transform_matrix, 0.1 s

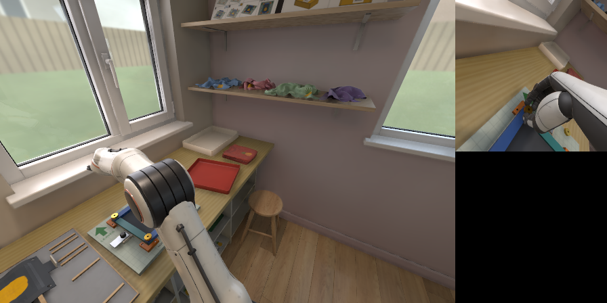R 756 -48 867, -2 0 -100, 56 -83 -1, 16, tips 22 48 176, 34 87 177, 8 84 177, -14 60 80, -31 59 73. Base. Camera 9 95 1452, 64 -59 -49, -68 -73 0
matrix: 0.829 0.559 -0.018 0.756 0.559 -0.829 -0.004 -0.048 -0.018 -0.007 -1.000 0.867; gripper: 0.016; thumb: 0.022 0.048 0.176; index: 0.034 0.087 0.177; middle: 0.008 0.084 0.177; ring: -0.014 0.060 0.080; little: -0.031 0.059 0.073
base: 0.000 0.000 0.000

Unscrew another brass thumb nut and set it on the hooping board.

matrix: 0.609 0.793 0.000 0.756 0.793 -0.609 0.000 -0.048 0.000 0.000 -1.000 0.867; gripper: 0.002; thumb: 0.023 0.063 0.172; index: 0.032 0.080 0.175; middle: 0.008 0.078 0.175; ring: -0.015 0.060 0.080; little: -0.030 0.059 0.072
